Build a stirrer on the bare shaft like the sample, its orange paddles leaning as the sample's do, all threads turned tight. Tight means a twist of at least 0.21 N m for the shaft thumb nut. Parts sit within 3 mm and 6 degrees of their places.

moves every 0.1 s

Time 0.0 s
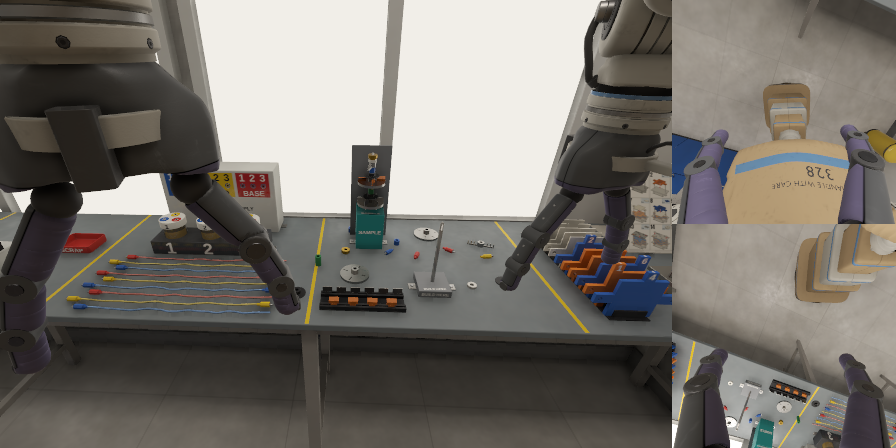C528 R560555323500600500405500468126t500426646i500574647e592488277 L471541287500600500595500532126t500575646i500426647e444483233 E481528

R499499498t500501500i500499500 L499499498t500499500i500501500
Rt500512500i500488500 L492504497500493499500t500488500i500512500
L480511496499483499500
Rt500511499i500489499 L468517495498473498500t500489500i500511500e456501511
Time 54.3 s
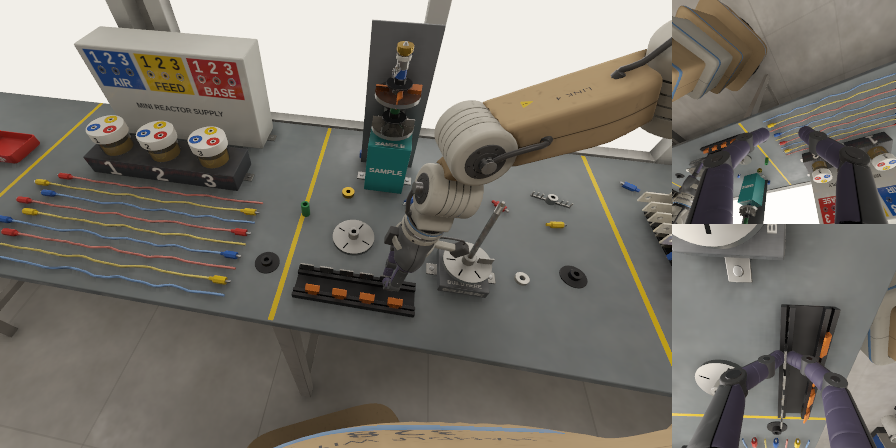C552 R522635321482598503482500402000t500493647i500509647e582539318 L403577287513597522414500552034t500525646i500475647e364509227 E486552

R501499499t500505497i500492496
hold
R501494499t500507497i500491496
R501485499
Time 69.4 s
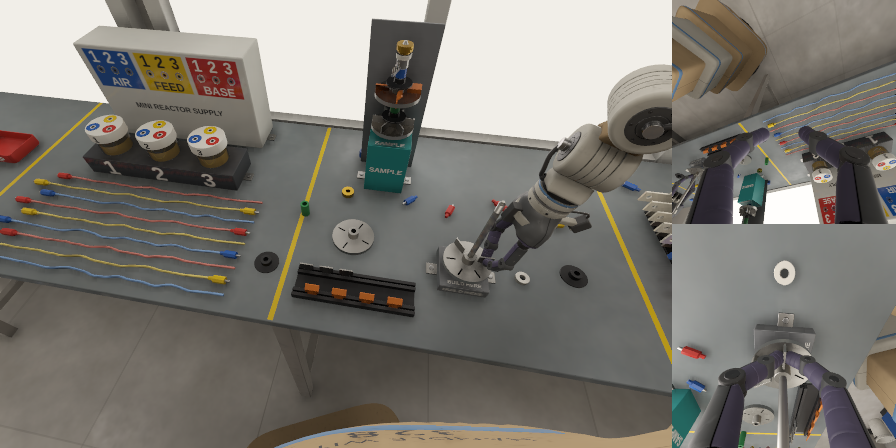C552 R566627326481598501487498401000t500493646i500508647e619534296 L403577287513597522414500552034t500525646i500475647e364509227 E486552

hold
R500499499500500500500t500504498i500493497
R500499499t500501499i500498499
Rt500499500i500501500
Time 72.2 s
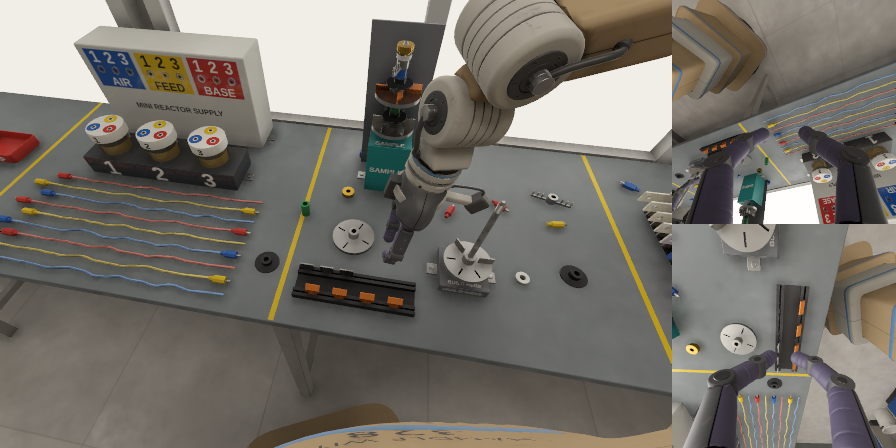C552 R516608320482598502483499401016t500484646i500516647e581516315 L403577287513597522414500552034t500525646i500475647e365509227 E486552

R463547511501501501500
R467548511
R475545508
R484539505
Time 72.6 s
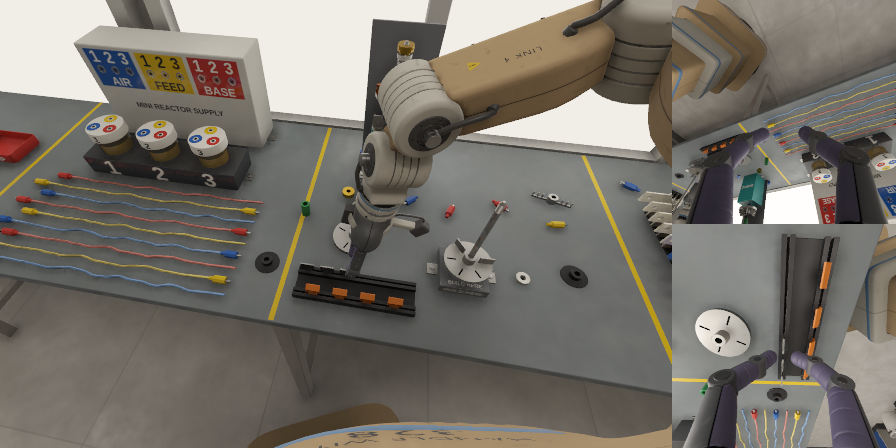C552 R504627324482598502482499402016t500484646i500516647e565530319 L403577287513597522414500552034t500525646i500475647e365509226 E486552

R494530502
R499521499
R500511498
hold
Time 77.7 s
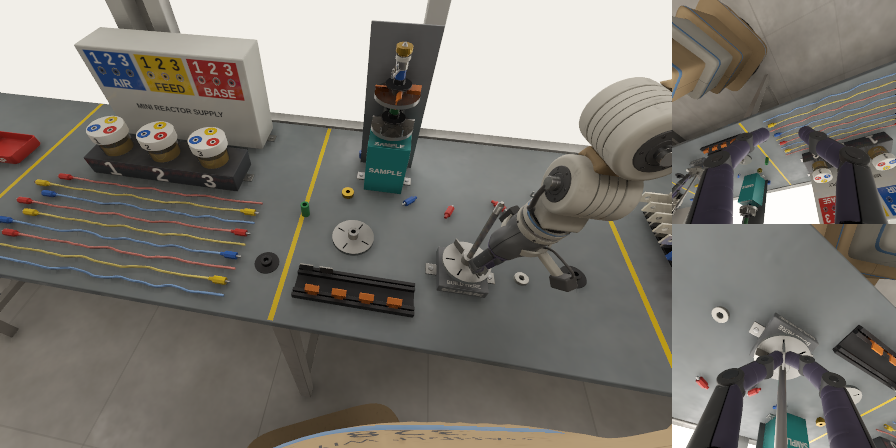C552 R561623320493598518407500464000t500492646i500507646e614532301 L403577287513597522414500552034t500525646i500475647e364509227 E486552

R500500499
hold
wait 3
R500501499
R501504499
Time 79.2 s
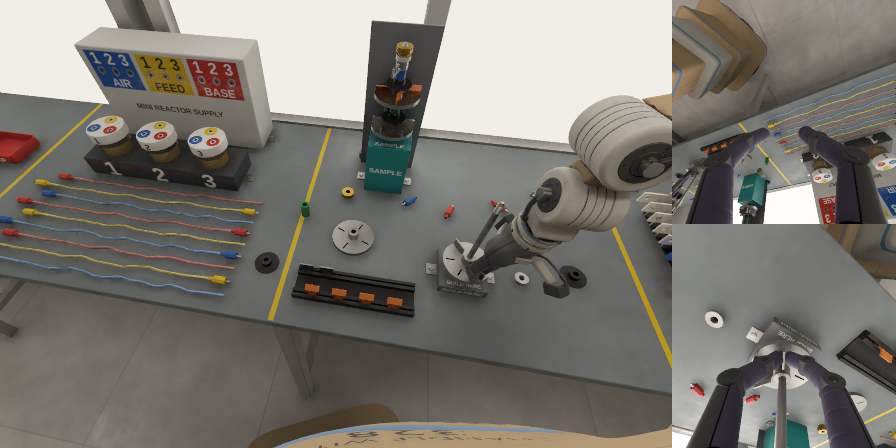C552 R561628320493598518407500464000t500492646i500507646e613534302 L403577287513597522415500552034t500525646i500475647e364509227 E486552

R510499505500460500500
R513499508500450501500e518501481
R511498510501448501500e511503487
R508498512501450500500e504505496
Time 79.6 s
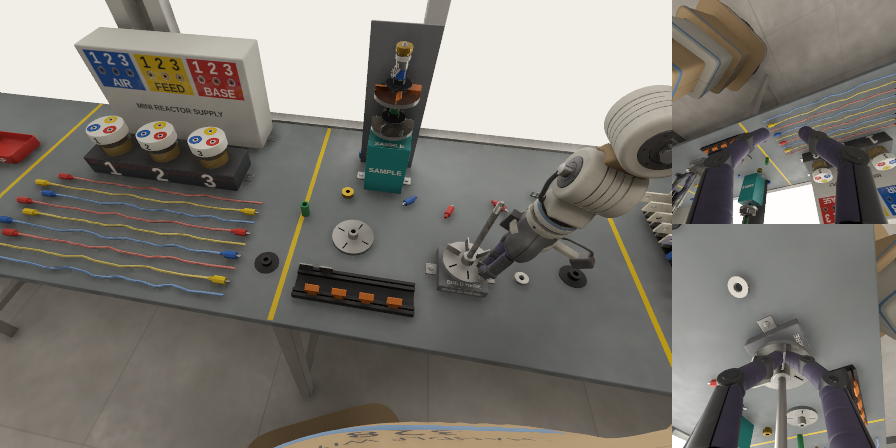C552 R565627323483598510447500416000t500492646i500507646e620535295 L403577287513597522414500552034t500525646i500475647e364509227 E486552

R506499511501454500500e497501503
R503498507500471500500e494499506
R501498502500488500500e496498504
hold
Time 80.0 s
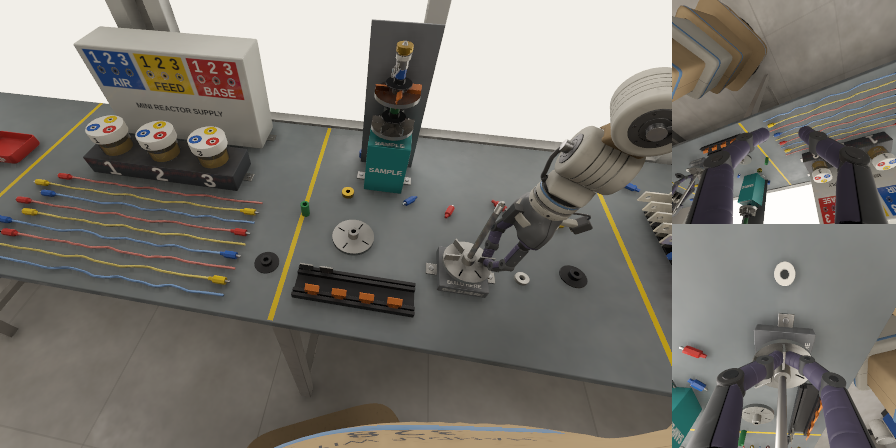C552 R567627326481598502488499401000t500492645i500507646e620535295 L403577287513597522415500552034t500525646i500475647e364509227 E486552

hold
hold
hold
R500499499
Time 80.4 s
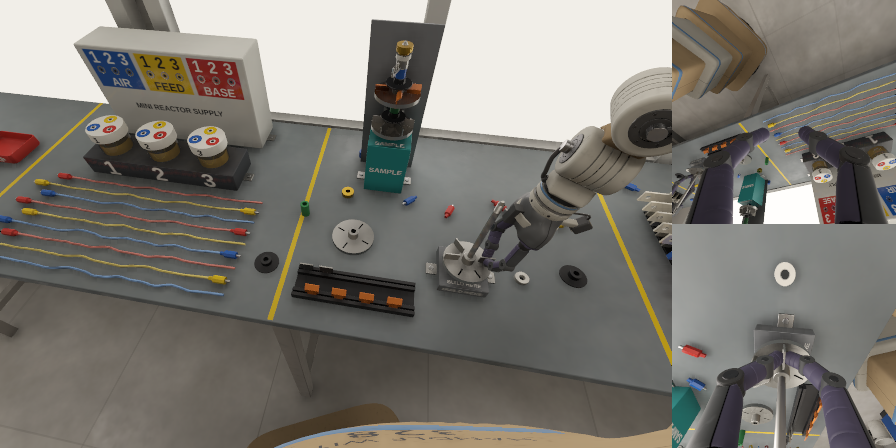C552 R567627326481598502488500401000t500492645i500507646e620535296 L403577287513597522414500552034t500525646i500475647e364509227 E486552

Rt500504499i500494498
Rt500501500i500498500
Rt500499500i500501500
Rt500497500i500503500
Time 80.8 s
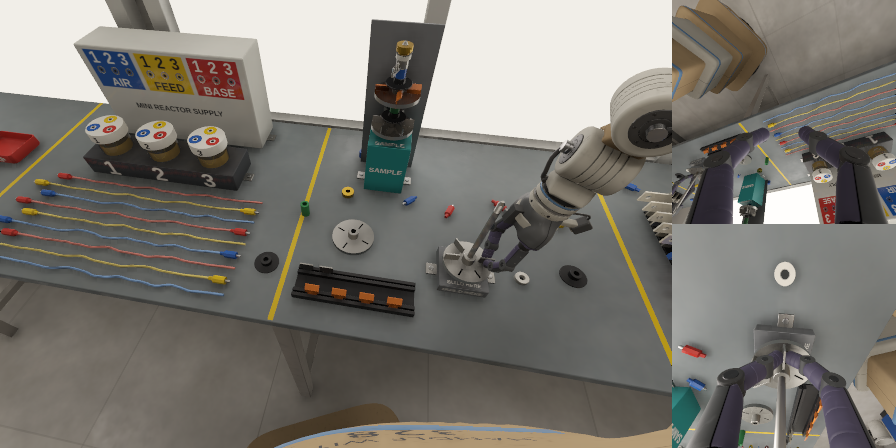C552 R567627326481598502488500401000t500491646i500508647e620535296 L403577287513597522414500552034t500525646i500475647e364509227 E486552

Rt500494499i500506499
Rt500492500i500508500
Rt500495500i500506500
hold
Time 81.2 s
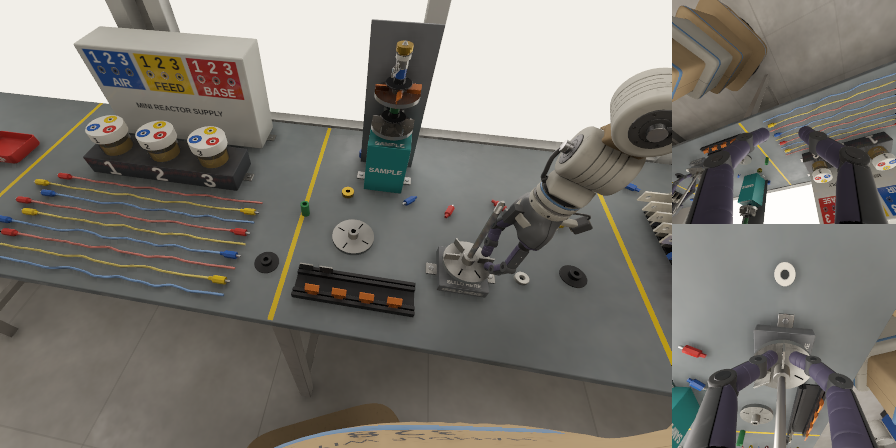C552 R567627326481598502488500401014t500484646i500515647e620535296 L403577287513597522414500552034t500525646i500475647e364509227 E486552

R501495499
R504483498
R509468497
R514454495
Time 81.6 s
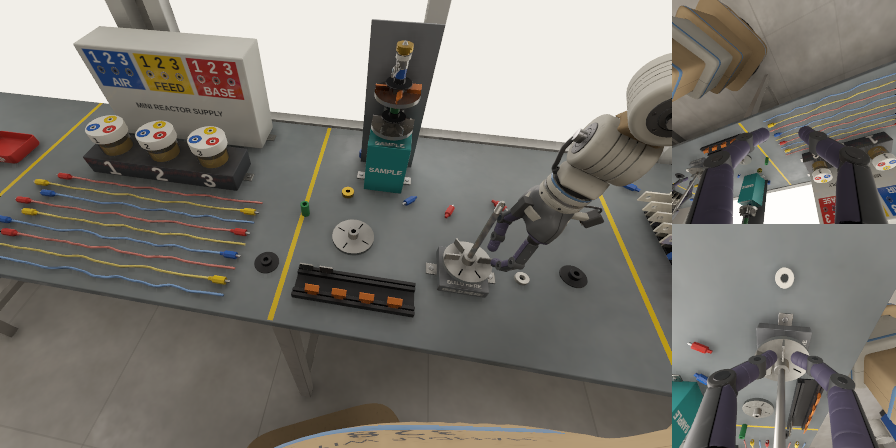C552 R569621325480598502488500401015t500484646i500516647e622533292 L403577287513597522415500552034t500525646i500475647e364509227 E486552

R516446493
R510442491500501499500
R500440490e500472492
R485443489e491460499
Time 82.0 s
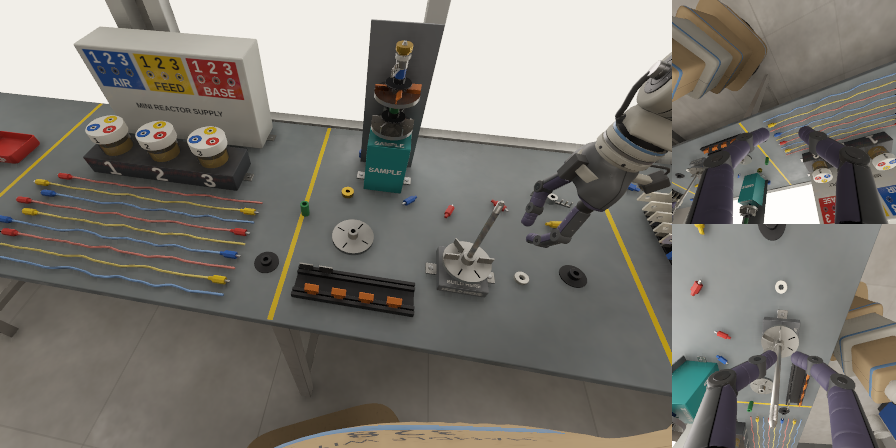C552 R572598323481598504487501401015t500484646i500516647e625527286 L403577287513597522415500552034t500525646i500475647e364509227 E486552

R472448488e483454503
R459461489e475456510
R449472491499501500500e467461517
R443489494e461471525
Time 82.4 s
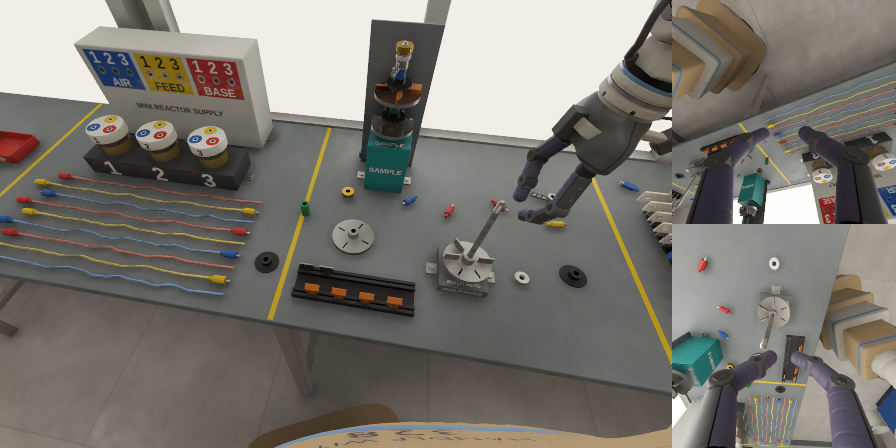C552 R557581319482598504486501401015t500484646i500516647e616509289 L403577287513597522414500552034t500525646i500475647e364509227 E486552

R440502496e455482532
R440514499499500501500
R442523501499501501500
R447529502
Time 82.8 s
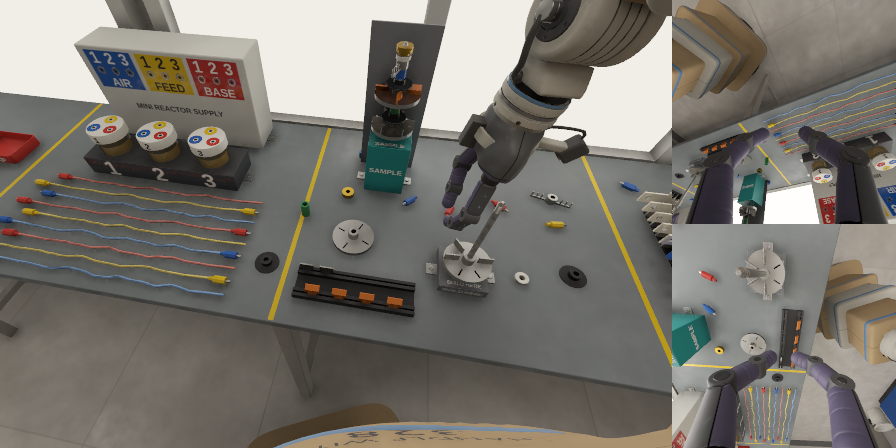C552 R533586319482598503485500401015t500484646i500516647e597504303 L403577287513597522414500552034t500525646i500475647e364509227 E486552

R449534503
R452538505501501502500
R456540506
R459544507e453527518
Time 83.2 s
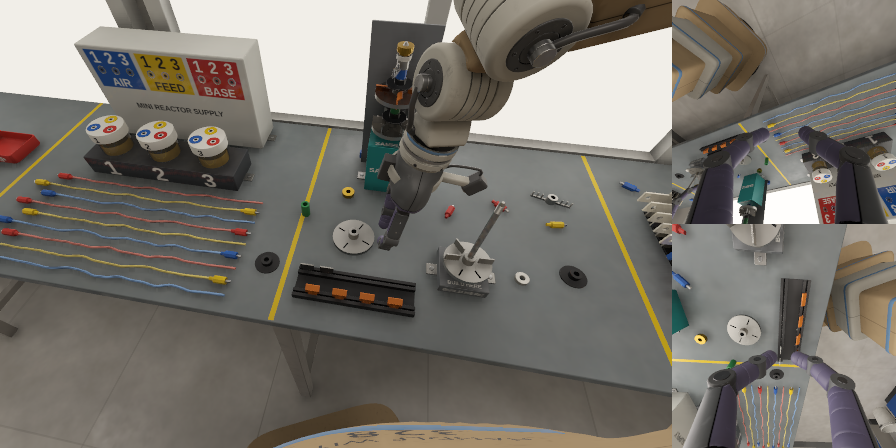C552 R513602321482598503484500401015t500484646i500516647e576511314 L403577287513597522414500552034t500525646i500475647e365509227 E486552

R460546507500501501500
R463547508
R468548508501501501500
R476545506
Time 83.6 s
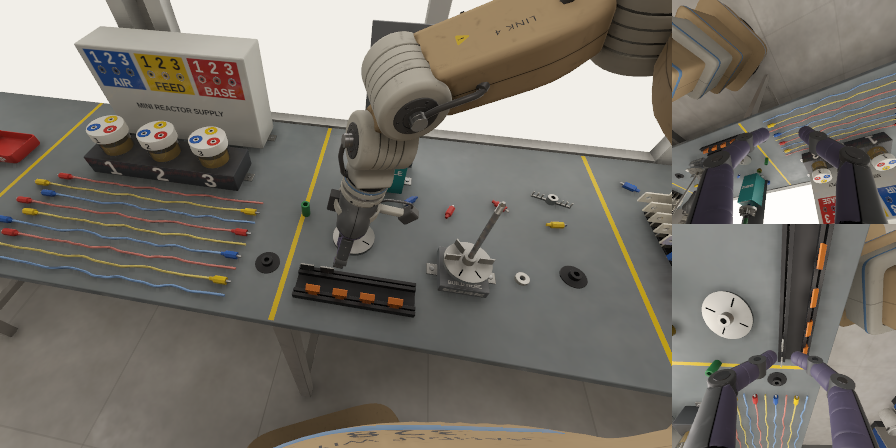C552 R498621325482598502483499401015t500484646i500516647e558525318 L403577287513597522414500552034t500525646i500475647e365509227 E486552

R484539504
R493529501
R499520500
R501510499
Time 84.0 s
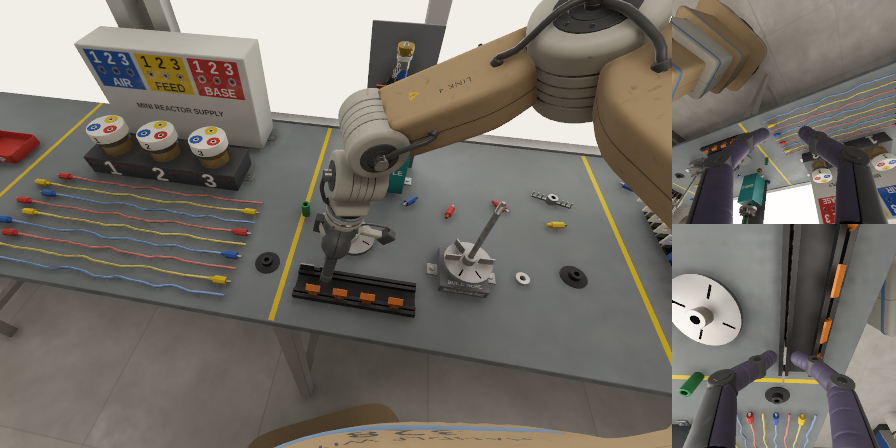C552 R494634326482598503483500402015t500484646i500516647e552535319 L404577287513597522414500552034t500525646i500475647e365509227 E486552

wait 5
R502499499
hold
hold
Rt500501500i500498500
Rt500505500i500495500
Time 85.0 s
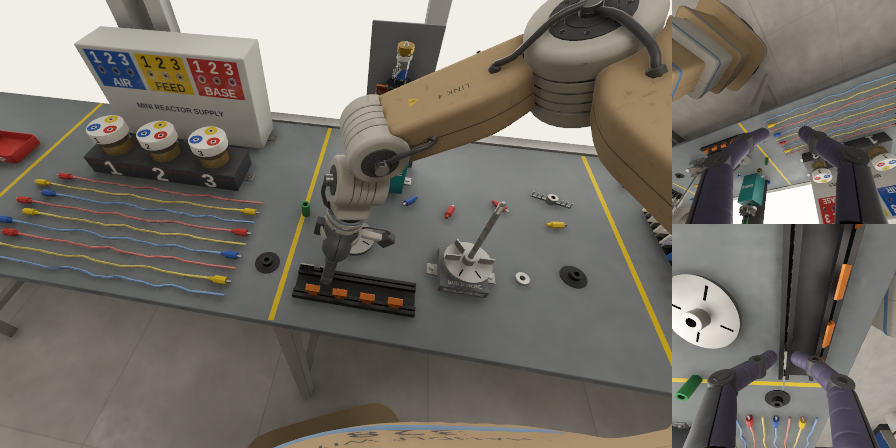C552 R494635326481598503483500402015t500484646i500516647e552536319 L404577287513597522414500552034t500525646i500475647e365509227 E486552

Ri500495500
Rt500504500i500494500
Rt500505500i500494500
Ri500494500
